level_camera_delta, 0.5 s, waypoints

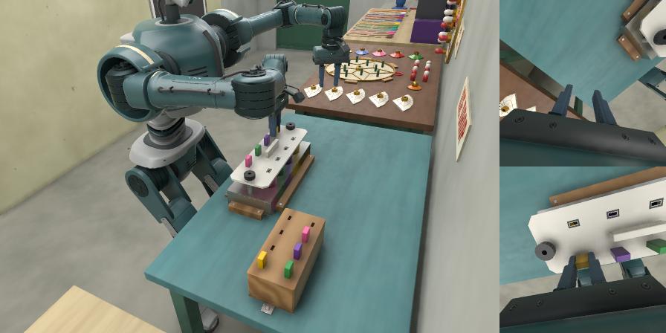R 53 515 945, -1 100 1, -45 0 -89, 21. L 249 433 1118, 0 100 1, -100 0 -4, 38. Base. Camera 627, -3 57 82, 100 5 0

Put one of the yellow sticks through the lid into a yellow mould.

R500501500500500500515 L500500500
